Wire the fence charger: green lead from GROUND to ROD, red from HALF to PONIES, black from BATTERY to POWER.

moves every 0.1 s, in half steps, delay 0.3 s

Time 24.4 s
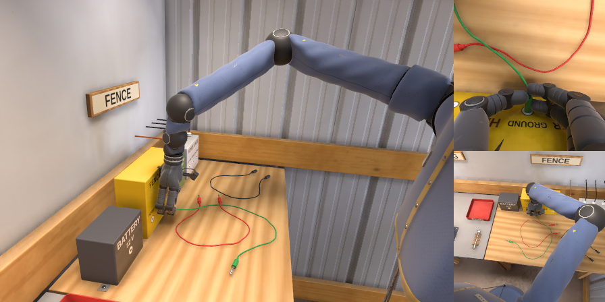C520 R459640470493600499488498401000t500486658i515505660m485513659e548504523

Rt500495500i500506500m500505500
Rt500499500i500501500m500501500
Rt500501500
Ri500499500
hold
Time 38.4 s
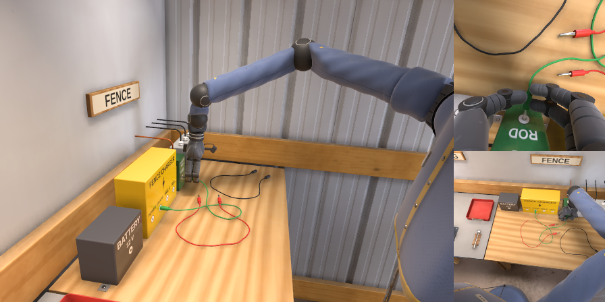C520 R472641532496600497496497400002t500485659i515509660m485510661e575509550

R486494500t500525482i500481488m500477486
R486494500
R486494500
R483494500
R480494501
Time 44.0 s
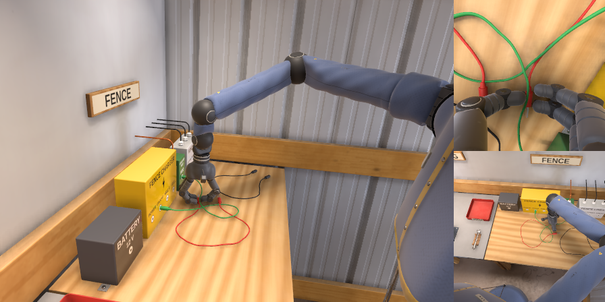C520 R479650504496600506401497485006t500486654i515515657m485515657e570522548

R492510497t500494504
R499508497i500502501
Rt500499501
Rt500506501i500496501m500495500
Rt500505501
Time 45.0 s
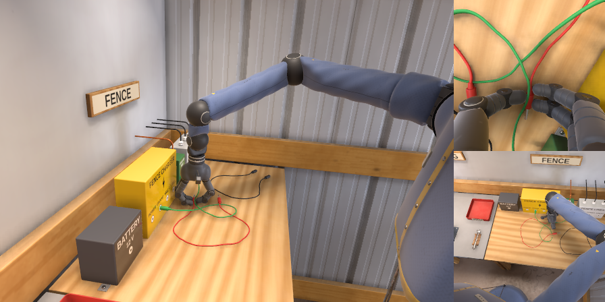C520 R476651503496600506401497485008t500484659i515514660m485515660e567523546

Rt500521486i500485490m500481490
Rt500523485i500483490m500480489
Ri500483490
Rm500480489
Ri500482490
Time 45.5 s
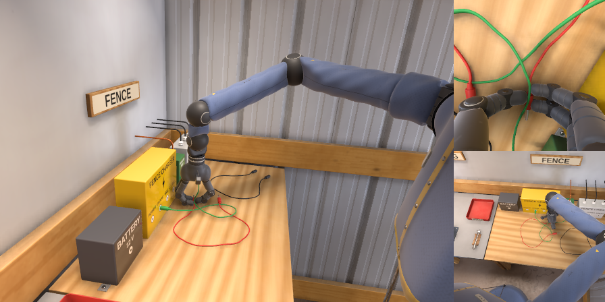C520 R476651503496600506401497485003t500486657i515511658m485513659e567524546

hold
Rt500519487i500485491m500482490
Rt500507495i500496497m500494496
R501498498t500492502i500510501m500507500
Rt500486503i500514501m500512501
R501496498t500485503i500515501m500513501
Rt500488502i500510501m500508501
Rt500491501i500503500m500503500
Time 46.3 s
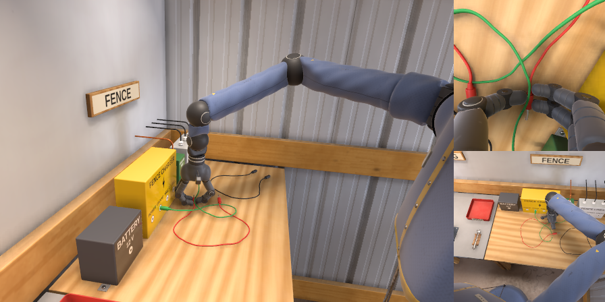C520 R476651503496600506401497485015t500481658i515518659m485519659e567524546

hold
Ri500499500
R504492498t500499501
R508478498t500501500m500499500
R519472501t500508498i500496499m500496499
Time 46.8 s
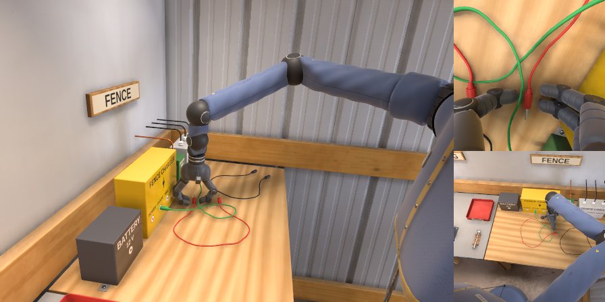C520 R476651503496600506401497485035t500469658i515527660m485526660e567523546

R533478501t500513495i500493497m500492497
R547490503t500502500i500500501m500501500
R552496506m500503501e533494523
R543490505e530494520
R524478500t500498501e516488508
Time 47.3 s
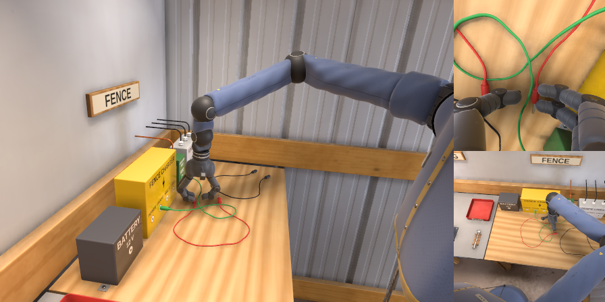C520 R482647504496600506401497485021t500478656i515522658m485521658e573521550

R498474496t500503500i500498499m500499500e500494500
R470482491t500511496i500491496m500492497e477498484
R454492490t500502500i500498500m500499500
R451504491t500509496i500493497m500493497
R461504493t500498502i500501502m500500502
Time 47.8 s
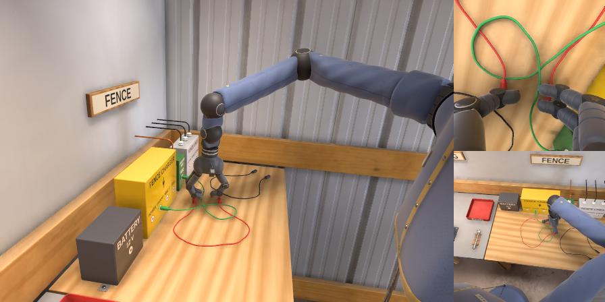C520 R485643504496600506401497485023t500477657i515522659m485523659e575518551

R476508496t500504499i500495499m500495499
R491506496t500496503i500503502m500502502
R498502496
Rt500496502
hold
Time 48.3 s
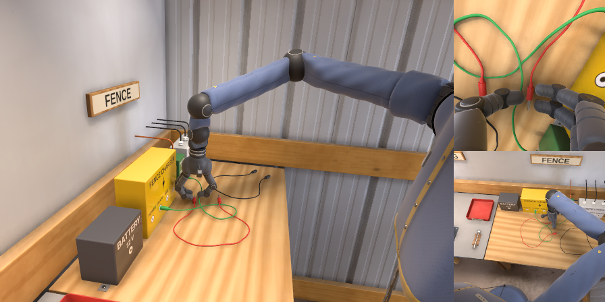C520 R477645503497600506401498485014t500481657i515518659m485518659e569520547

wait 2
R498506499502502501500
R498514499502504501500
R498520499500504500500
R498518499
R499516497500502500500
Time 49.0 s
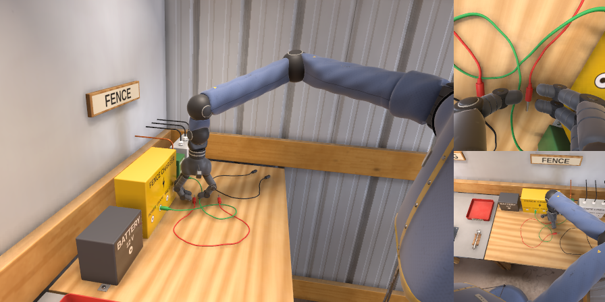C520 R476647503496600507401497486021t500478659i515521660m485521660e568521546

R501512498
R501506498
Rt500505501i500496500m500496500
Ri500495500m500495500
Rt500500501i500495500m500495500
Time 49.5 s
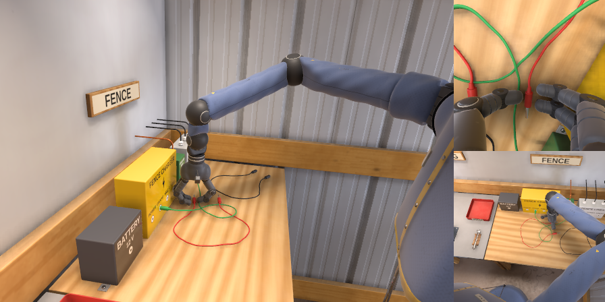C520 R476651503497600507401497488020t500478658i515521660m485521660e567524546

Ri500495500m500495500
Ri500495500m500495500
Ri500495500m500495500
Ri500495500m500495500
Ri500495500m500495500
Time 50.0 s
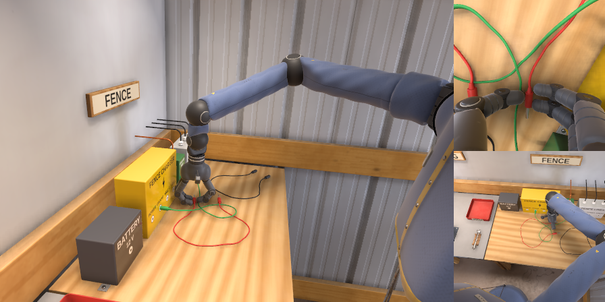C520 R476651503497600507401498488012t500480657i515515660m485514660e567524546

Ri500495500m500501500
Rt500500502i500499500m500499500
Rt500509497i500493496m500492496
Rt500518491i500487491m500484491
Rt500524486i500481487m500479487
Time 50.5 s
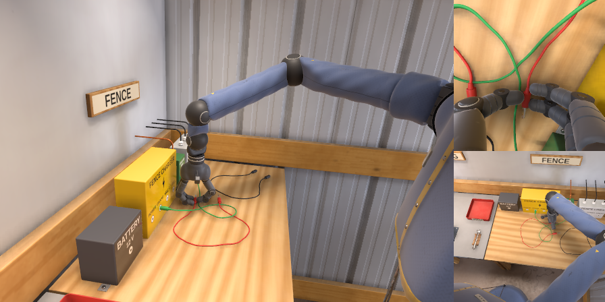C520 R476651503497600507401498488007t500480657i515508660m485510660e567524546

Rt500524486
Rt500524485i500482489
Rm500479487
Rt500525484i500481488
R499502497m500478486
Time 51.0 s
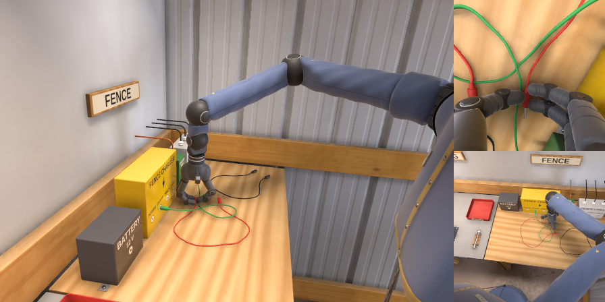C520 R476651503497600507401498488003t500482658i515506659m485509660e567524546

R499488497
R499472497502496501500e501480498
R501456496502482501500
R503444492500464500500t500526483i500480487m500477485
R503444488500446500500
R501454484500436500500
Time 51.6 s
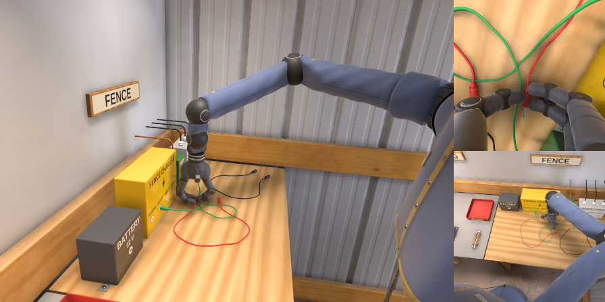C520 R476648503496600507401498485003t500482658i515506660m485509661e568520546

R500462478498430499500e507470500
R499470473498428499500e500468493
R500478468500428500500e497472491
R502488462500430500500
R499494458498430499500
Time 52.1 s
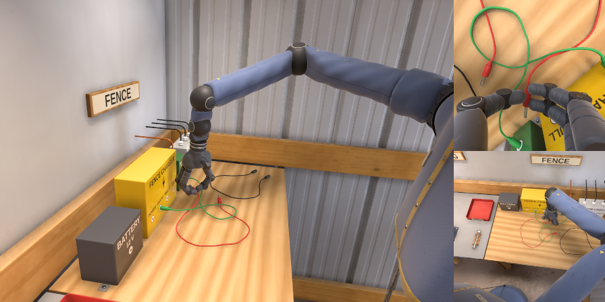C520 R476636500494600503422497438002t500483659i515507660m485509662e571510546

R499500456498432499500
R494508452500440500500e474494478
R486514449500450500500
R475520461500470500500
R470524480
